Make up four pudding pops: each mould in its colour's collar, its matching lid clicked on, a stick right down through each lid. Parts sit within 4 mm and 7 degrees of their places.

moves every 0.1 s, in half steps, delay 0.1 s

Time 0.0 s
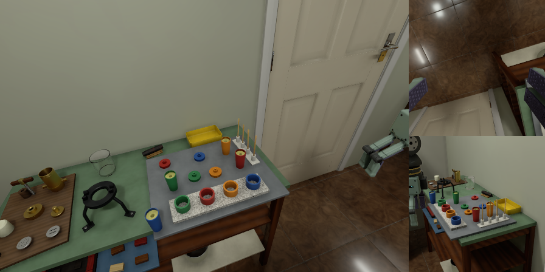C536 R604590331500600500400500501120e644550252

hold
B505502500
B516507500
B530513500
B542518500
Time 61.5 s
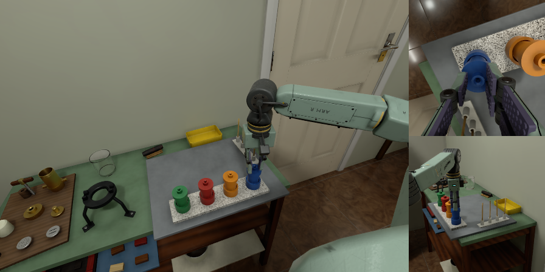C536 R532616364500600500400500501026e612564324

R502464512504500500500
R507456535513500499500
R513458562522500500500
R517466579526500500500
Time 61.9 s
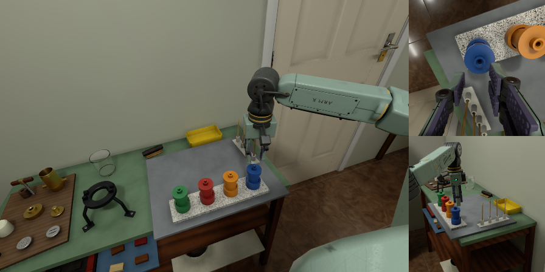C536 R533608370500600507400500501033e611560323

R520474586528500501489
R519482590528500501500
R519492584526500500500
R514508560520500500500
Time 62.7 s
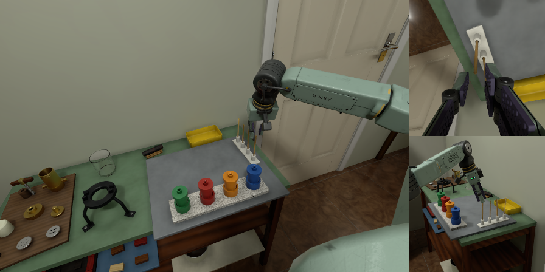C536 R539605396500594534400500501022e611560323

hold
R500494504502490501500
R501490509500480500500
R501496509500478500500
R500506506500480500500
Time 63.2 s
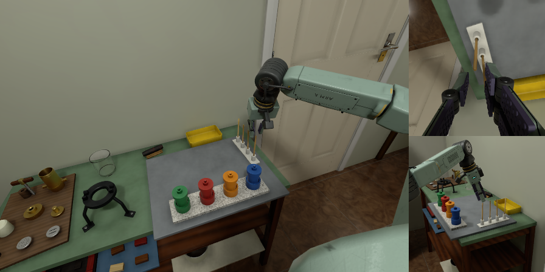C536 R539603397498594534400500494022e612561323

R501506503500488500500
hold
hold
hold
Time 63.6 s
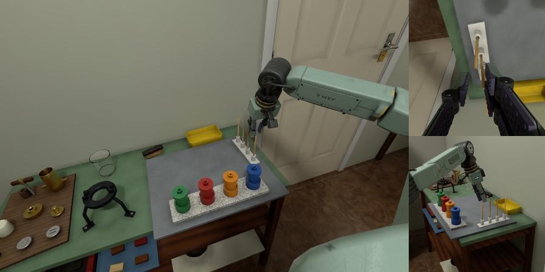C536 R539604398495594534401500484022e613562323

R500516500
R500534500
R500550500
R498556499
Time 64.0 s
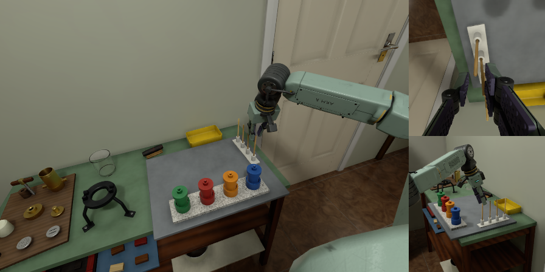C536 R539609398495594534401500484022e613564323

R498546499
R500530500
R500516500
hold
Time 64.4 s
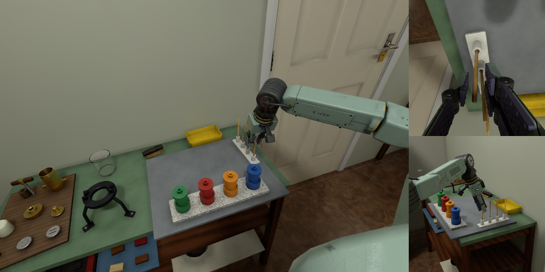C536 R539618398495594534401500484022e614569323

hold
R500500500500500500478
hold
R500502500
hold
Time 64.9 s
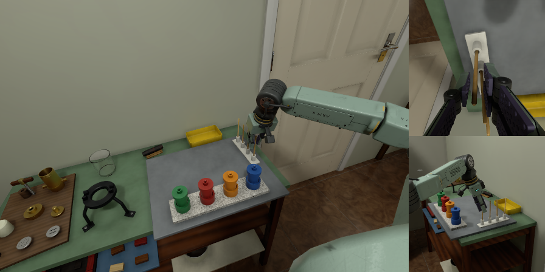C536 R539618398495594534401500484015e614569323

hold
hold
hold
hold
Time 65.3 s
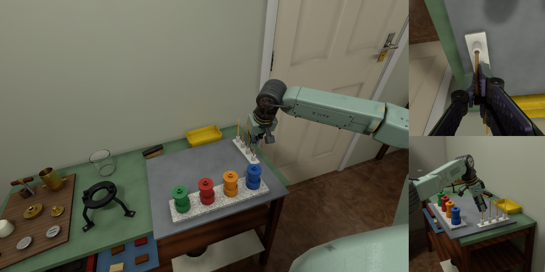C536 R539619398495594534401500484005e614569323

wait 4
R500480500
R500458500
R501438498
R495428496
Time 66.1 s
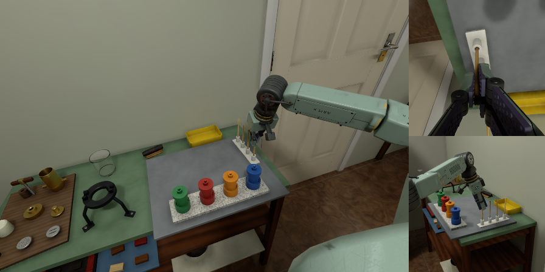C536 R539614398495594534401500484004e614567323

R480418485
R464420472
R446432458e474464511
R433446448502500501500
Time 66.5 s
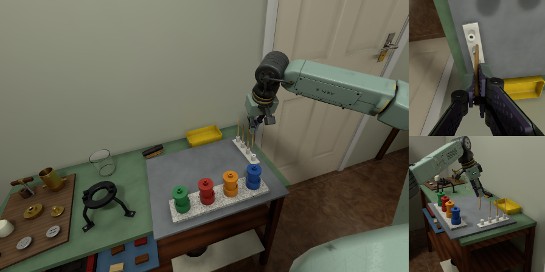C536 R535597395495594534401500484004e611558323

R425462445
R422472442
R421480439
R421486439
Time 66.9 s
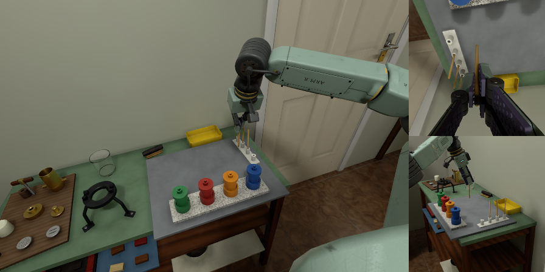C536 R519588383495593535401500484004e603550326

R419490438500498500500e448502537
R419494438e445508540
R421498439502500501500e440490529
R419496438
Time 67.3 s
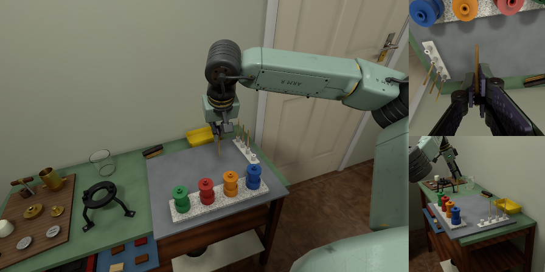C536 R501586369494593535401500483004e592548333

R421500439
R421504439e422504532
R423512440e419516533
R428520444e424502521
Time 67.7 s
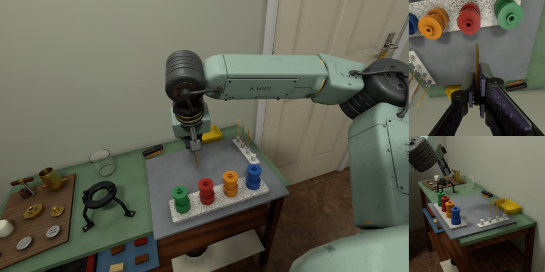C536 R483585355495593536401501484004e576545338

R447526461
R469528476
R487520490
hold
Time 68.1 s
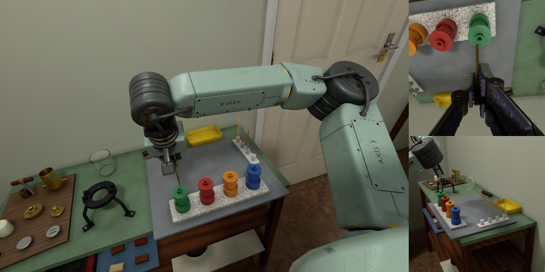C536 R471591346495593536401501484004e563545342

hold
hold
R500508500502500501500
R500518500
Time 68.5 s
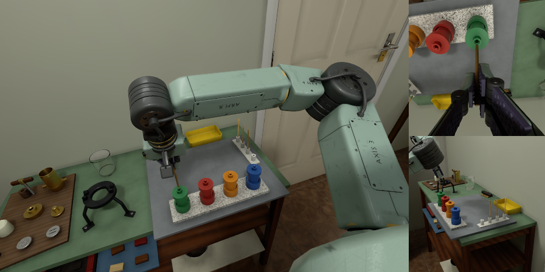C536 R471591346494593536401500484004e562545342

R500520500500500500500
R500520500
R500526500
R500532500
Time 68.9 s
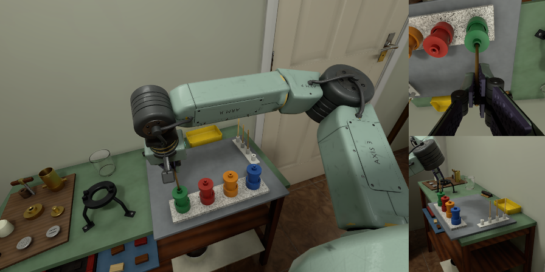C536 R471596346494593537401500484004e563547343

R500544500
R500552500
R500554500
R500550500
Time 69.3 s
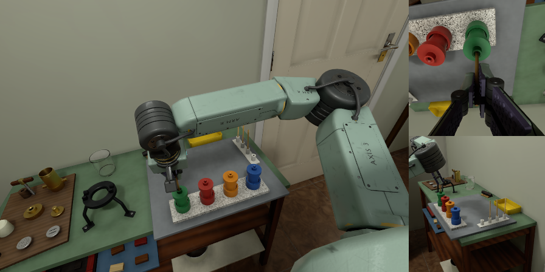C536 R471603345494593537401500484004e563550344

R500540500
R500530500
R500518500
hold
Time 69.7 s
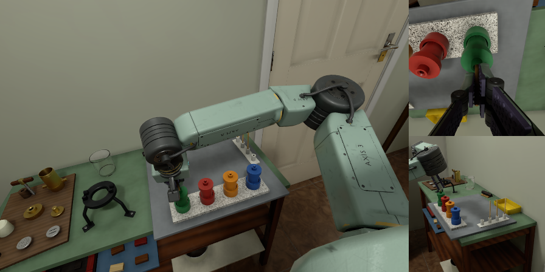C536 R471611346494593537401500484004e562553345

hold
R500504500
R500500500498500499510
R500500500498500499509
R500500500500500500500
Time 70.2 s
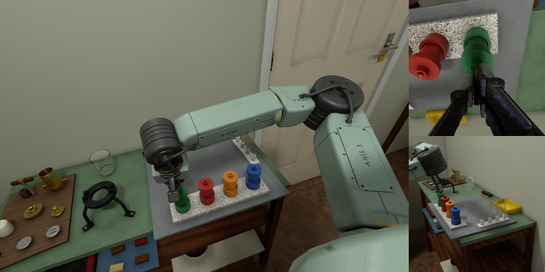C536 R471611345494593536401500484008e562553345

hold
R500496500500500500507
R500474500
R502448501
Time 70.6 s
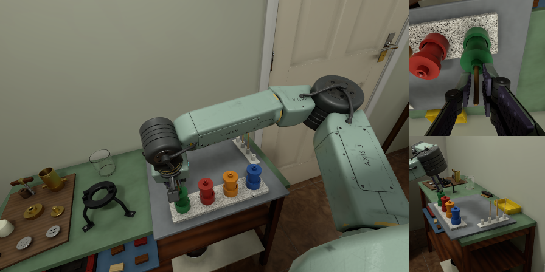C536 R471610345494593536401500484018e562553345

R503420503
R504404506500502500500e504468486
R512400512
R523410523498502499500
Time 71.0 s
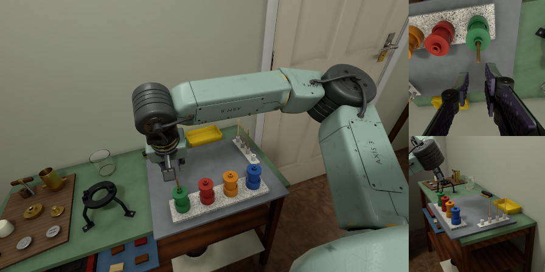C536 R472592346494593536401500484022e563546342

R544446544498504499500
R565490564
R575518575500502500500
R575526575500502500500
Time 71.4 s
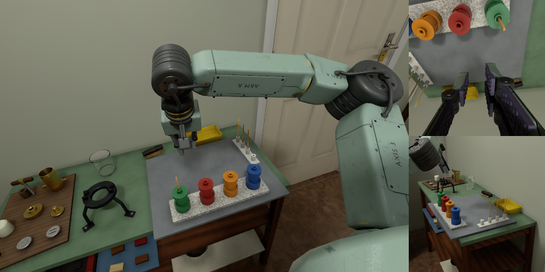C536 R483583357495593536401500486022e572545339

R574528572500504500500
R574528572
R574528572501502498500
R575528575499504497500
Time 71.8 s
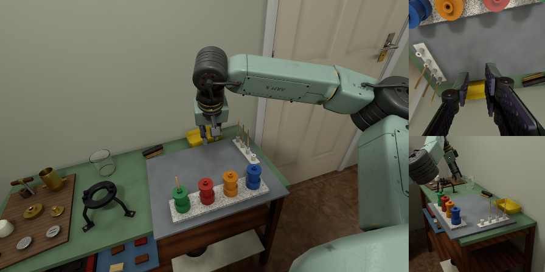C536 R499589373495593535401499488022e587552337

R573528574
R574528572500502500500
R574528572500502500500
R574528572500504500500
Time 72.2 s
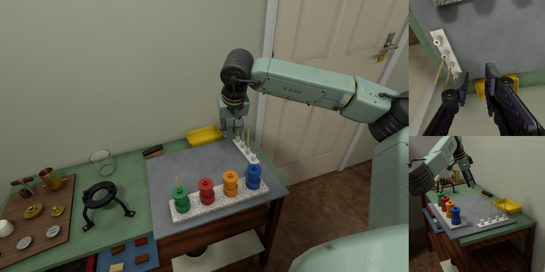C536 R516595390496594534401500490022e597559334

R572528571e525532491
R569526568
R556528553501502498500
R534526534
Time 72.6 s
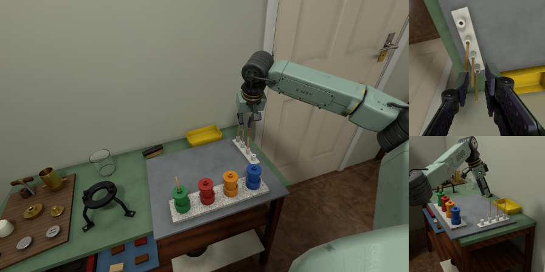C536 R532601405497594534400500492022e603566332

R516516518
hold
hold
hold
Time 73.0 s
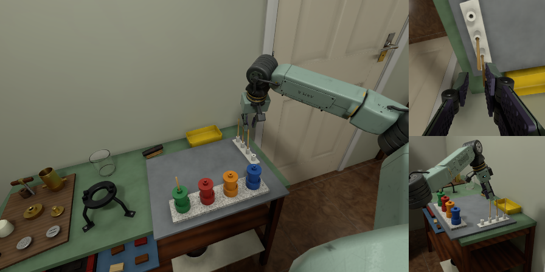C536 R535604408498594534400500492022e604568331

hold
R497516501
R497534501
R497550501
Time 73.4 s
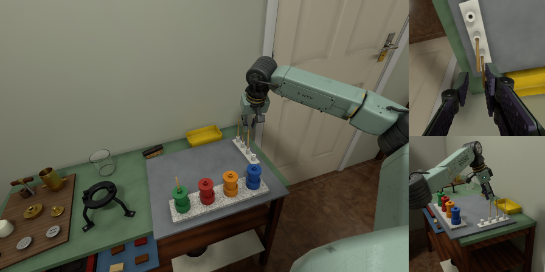C536 R535607408498594534400501492022e604568331

R499556502
R500546500
R500530500
R500516500
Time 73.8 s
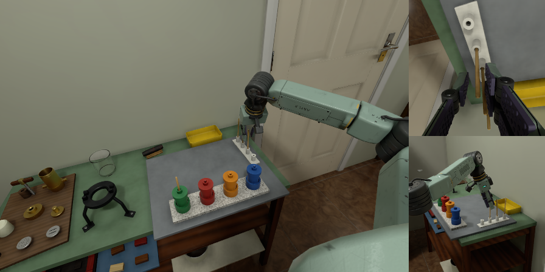C536 R535617408498594534400501492022e605573332

hold
R500500500
R500500500499500502478
hold
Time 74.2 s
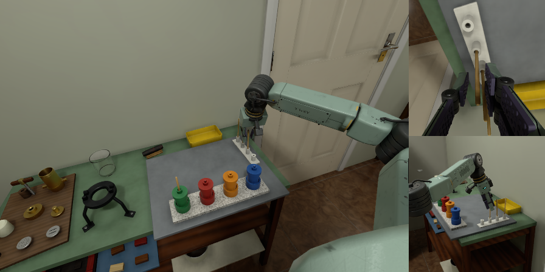C536 R534618408498594534400500492022e606574331

R500500500500500500500
hold
hold
hold
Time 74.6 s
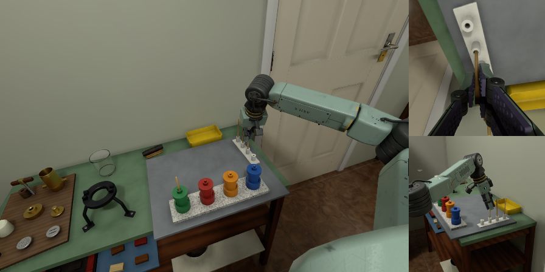C536 R534618408497594534400500492005e606574331

hold
hold
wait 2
R500480500
R500454500
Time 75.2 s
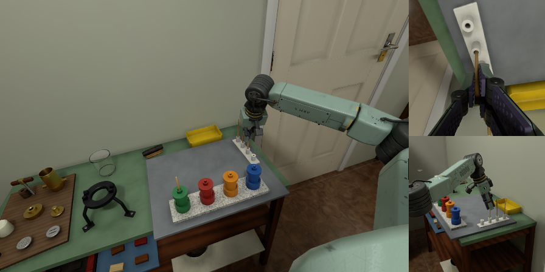C536 R534618408497594534400500492004e606574331

R499432497
R496422494e491466501
R483420478e489462500
R467424458e487458499
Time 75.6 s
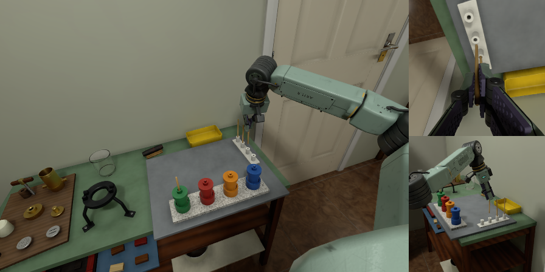C536 R534603407497594534400500492004e604568331

R450450438503500499500e489468500
R438480425e488478502
R437492417e485482505
R436492415e479482509
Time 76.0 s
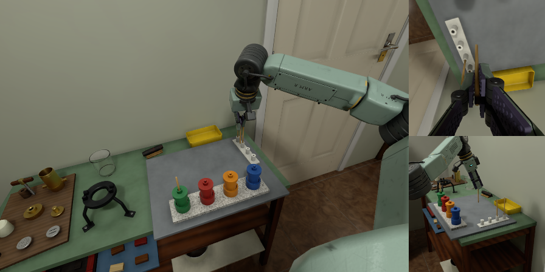C536 R522593393498593536400501492004e602560331

R435490417e476482512
R435492417
R433492416
R435492417500500500500
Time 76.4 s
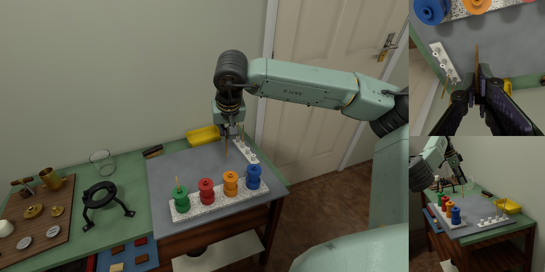C536 R508591374498593536400500492004e596556333

R435492417
R438494420
R449502435499500502500
R465508455
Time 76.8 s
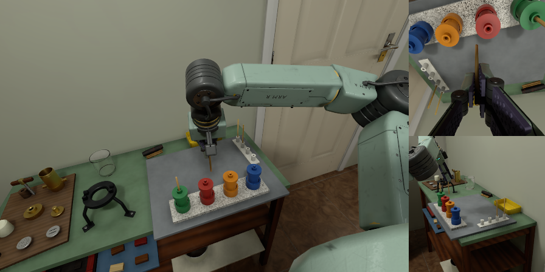C536 R494590356498593536400501492004e586549337

R483508478
hold
hold
hold
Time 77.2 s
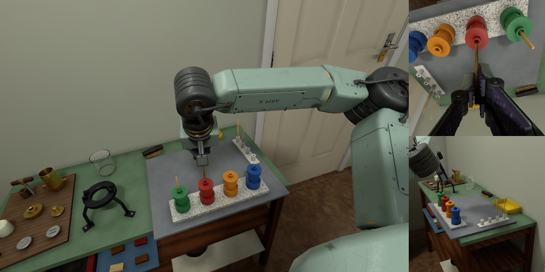C536 R491591352497593536400500492004e582548338

R500508500
R498518499
R498522499
R500522500
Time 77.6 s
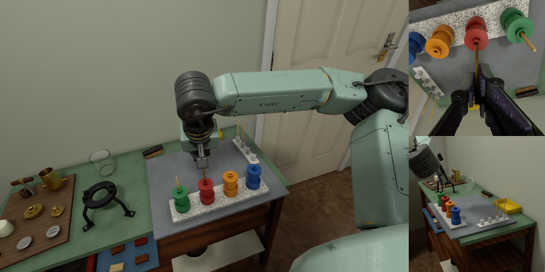C536 R491594352497593536400500492004e582549338

R502524501
R502530501
R500542500
R500552500
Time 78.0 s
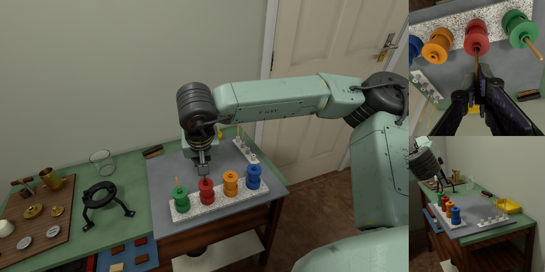C536 R491599352497593536400500492004e582551339

R500554500
R499548502
R500540500e499524508
R500530500
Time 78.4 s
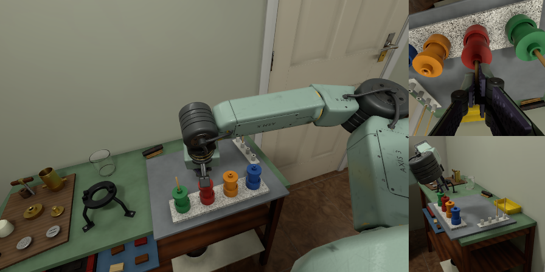C536 R491609352497593536400500492004e582554340

hold
R498508499
hold
hold
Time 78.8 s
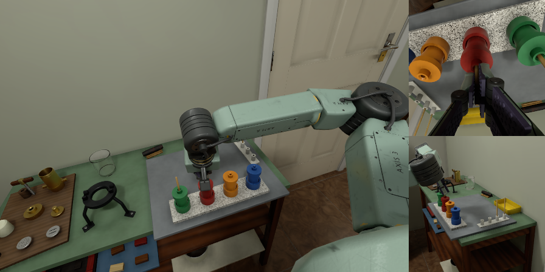C536 R491611352497593537400500492004e582556341

R500504500
R500500500500500500510
R500500500500500500509
hold
hold
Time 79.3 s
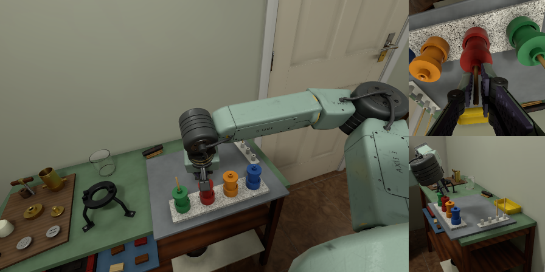C536 R491611352498593537400500492014e582556341

R499496502500500500507
R500476500
R500450500
R503424503
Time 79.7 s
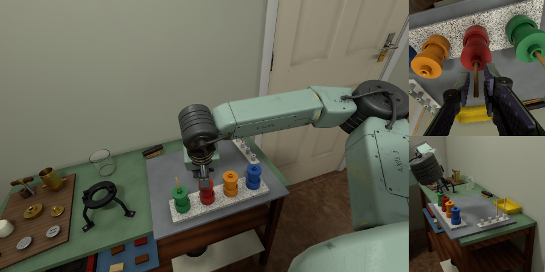C536 R491607352497593537400500492022e582555341

R505408509
R512406522498500499500
R523420540
R537462563
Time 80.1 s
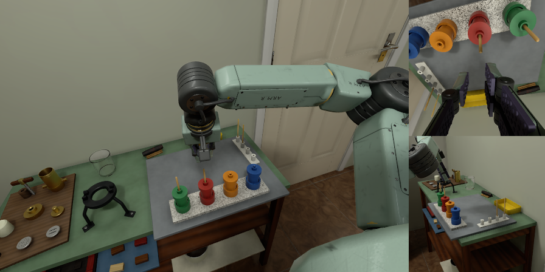C536 R493588355497593536400500492022e583548337

R549504581500500500500
R554526589
R555528588500500500500e536542498
R553526587500500500500
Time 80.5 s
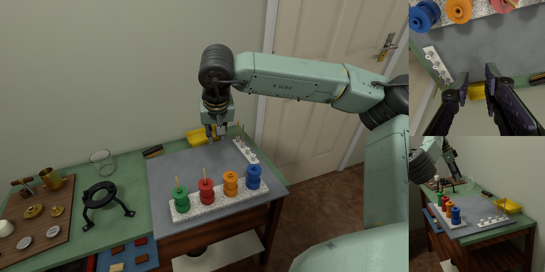C536 R503588373497594535400500492022e590551335

R554528589
R552528589
R551528586
R551528586500500500500
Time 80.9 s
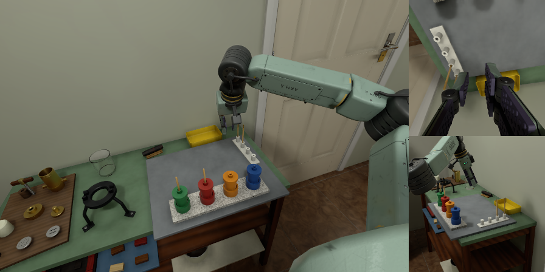C536 R515594392497594534400500492022e596559335

R554528589
R553528587
R550528583
R537528561
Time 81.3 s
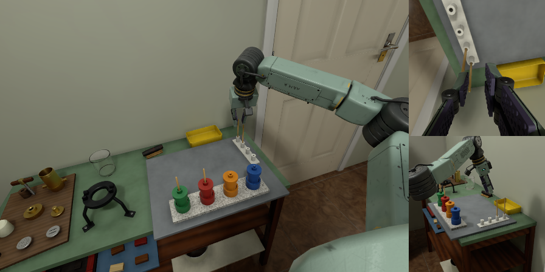C536 R527600411497594534400500492022e597564336

R523526540
R509514519
R502504505
hold
